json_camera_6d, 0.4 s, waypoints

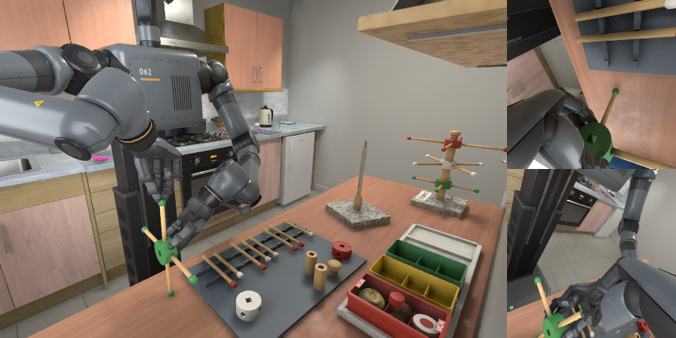R -197 51 535, 0 95 30, 23 -30 93, 0, tips 16 41 123, 24 51 125, 6 50 124, -13 41 61. L -191 183 586, -49 49 -72, 47 -55 -70, 46, tips 17 -13 123, 26 -76 125, 6 -75 124, -14 -43 56. Base. Camera 474, 0 -95 -30
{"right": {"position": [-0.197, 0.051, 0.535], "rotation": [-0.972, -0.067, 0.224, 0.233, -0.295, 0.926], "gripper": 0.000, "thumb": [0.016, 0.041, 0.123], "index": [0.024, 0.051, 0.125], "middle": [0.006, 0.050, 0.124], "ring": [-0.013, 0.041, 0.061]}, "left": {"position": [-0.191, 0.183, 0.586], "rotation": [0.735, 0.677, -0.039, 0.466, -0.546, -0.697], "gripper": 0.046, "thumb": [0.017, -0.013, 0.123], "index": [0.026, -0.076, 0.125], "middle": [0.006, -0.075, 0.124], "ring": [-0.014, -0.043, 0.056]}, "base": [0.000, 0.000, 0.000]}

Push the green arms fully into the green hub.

{"right": {"position": [-0.197, 0.057, 0.537], "rotation": [-0.972, -0.068, 0.224, 0.234, -0.294, 0.927], "gripper": 0.000, "thumb": [0.017, 0.044, 0.123], "index": [0.024, 0.048, 0.125], "middle": [0.006, 0.051, 0.124], "ring": [-0.013, 0.041, 0.061]}, "left": {"position": [-0.189, 0.183, 0.586], "rotation": [0.725, 0.689, -0.017, 0.477, -0.519, -0.710], "gripper": 0.031, "thumb": [0.022, -0.056, 0.111], "index": [0.026, -0.056, 0.120], "middle": [0.005, -0.055, 0.117], "ring": [-0.013, -0.043, 0.056]}, "base": [0.000, 0.000, 0.000]}
